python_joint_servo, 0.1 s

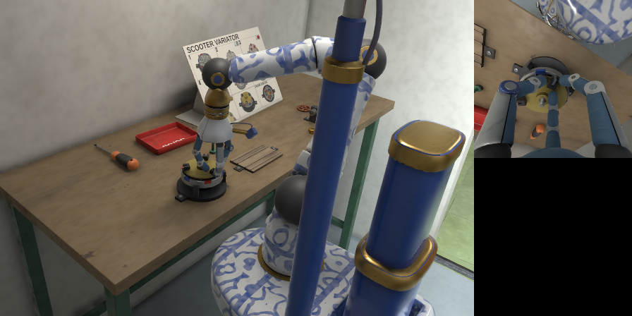R joints -83 -39 -57 131 -34 75 -46, 319 1 83, 1 0 -100, 2 100 0, 25, tips 0 -21 146, 18 10 147, -17 10 147. Torso joints 413. Base. Camera -329 700 667, 55 -67 -50, -75 -66 6
arm.servo_j([-1.448, -0.684, -0.996, 2.292, -0.586, 1.308, -0.809])
arm.gripper.move(0.025)
arm.move_thumb(0.000, -0.021, 0.146)
arm.move_index(0.018, 0.010, 0.147)
arm.move_middle(-0.017, 0.010, 0.147)
torso.move(0.413)
base.move(0.000, 0.000, 0.000)

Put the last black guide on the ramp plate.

arm.servo_j([-1.435, -0.644, -0.981, 2.215, -0.542, 1.350, -0.764])
arm.gripper.move(0.032)
arm.move_thumb(0.000, -0.025, 0.146)
arm.move_index(0.022, 0.013, 0.147)
arm.move_middle(-0.021, 0.013, 0.147)
